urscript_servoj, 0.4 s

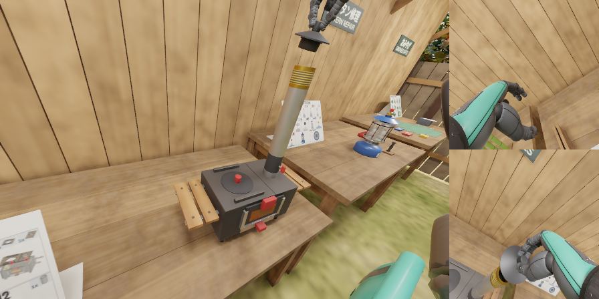R joints 159 56 -86 53 85 -99 -1, 507 -487 653, 20 -2 -98, 98 -5 20, 11, tips 14 33 124, 23 58 125, 6 61 125, -10 43 56, -22 41 51. L joints 103 98 -71 117 73 -45 28, 557 418 377, 47 -1 -88, -88 0 -47, 66, tips 15 -6 124, 24 -87 125, 6 -87 125, -10 -40 66, -22 -39 60. Torso joints 149. Base. Head -31 17. Camera 194 -49 552, 71 -50 -49, -51 -85 13
servoj([2.7769, 0.9811, -1.5060, 0.9329, 1.4826, -1.7208, -0.0236]) # right
rq_move(225) # right
set_thumb([0.014, 0.033, 0.124]) # right
set_index([0.023, 0.058, 0.125]) # right
set_middle([0.006, 0.061, 0.125]) # right
set_ring([-0.010, 0.043, 0.056]) # right
set_little([-0.022, 0.041, 0.051]) # right
servoj([1.7969, 1.7176, -1.2317, 2.0416, 1.2755, -0.7779, 0.4835]) # left
rq_move(79) # left
set_thumb([0.015, -0.006, 0.124]) # left
set_index([0.024, -0.087, 0.125]) # left
set_middle([0.006, -0.087, 0.125]) # left
set_ring([-0.010, -0.040, 0.066]) # left
set_little([-0.022, -0.039, 0.060]) # left
set_torso([0.149])
set_base([0.000, 0.000, 0.0000])
set_head([-0.5498, 0.3005])

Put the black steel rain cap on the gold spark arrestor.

servoj([2.7235, 1.0572, -1.4413, 1.0438, 1.4480, -1.7262, 0.0083]) # right
rq_move(255) # right
set_thumb([0.016, 0.048, 0.120]) # right
set_index([0.022, 0.049, 0.122]) # right
set_middle([0.006, 0.053, 0.122]) # right
set_ring([-0.010, 0.044, 0.055]) # right
set_little([-0.021, 0.041, 0.051]) # right
servoj([1.7989, 1.7184, -1.2291, 2.0431, 1.2764, -0.7810, 0.4834]) # left
set_index([0.024, -0.087, 0.126]) # left
set_middle([0.007, -0.088, 0.125]) # left
set_ring([-0.010, -0.041, 0.066]) # left
set_little([-0.021, -0.039, 0.060]) # left
set_base([0.000, 0.000, 0.0003])
